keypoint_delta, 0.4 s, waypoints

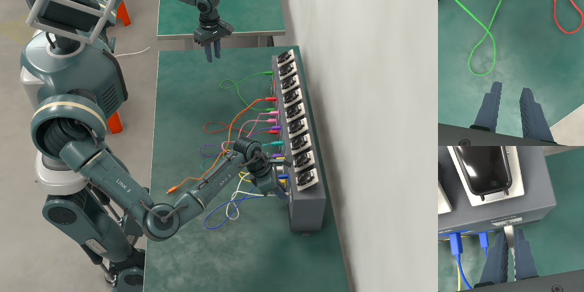R 147 1306 1069, 48 88 2, 3 0 -100, 9. L -49 1248 1630, 6 100 -6, -80 1 -60, 24. Base. Camera 1427, -2 72 69, 100 2 0

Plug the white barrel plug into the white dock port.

R518504500507495491506495510 L501501500501500500501500501 B500500500
